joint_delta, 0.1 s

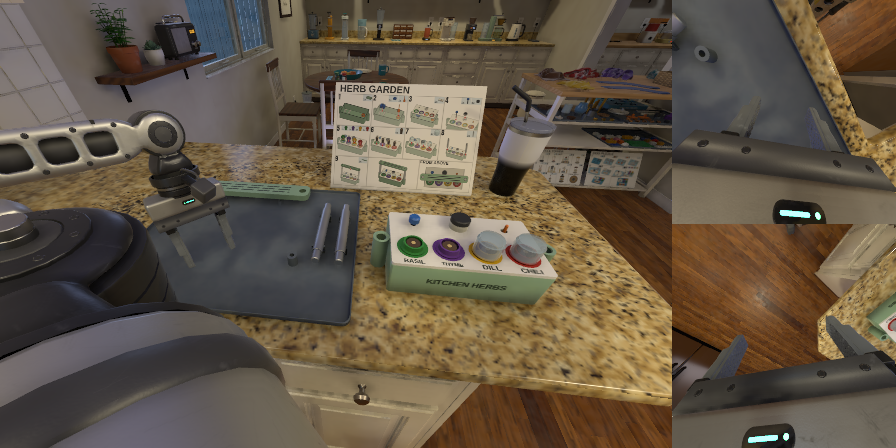R joints 152 57 -125 97 -57 106 -145, 380 -319 340, 0 0 -100, 0 100 0, 110. L joints 84 127 -90 124 103 -86 80, 167 463 93, -2 -22 -97, -100 9 0, 63. Torso joints 470. Base. Head 46 40. Camera 99 61 438, 53 55 -64, 72 -69 0

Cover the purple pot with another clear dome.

R500500500499500500500500 L496556479448493496390500 B500500500
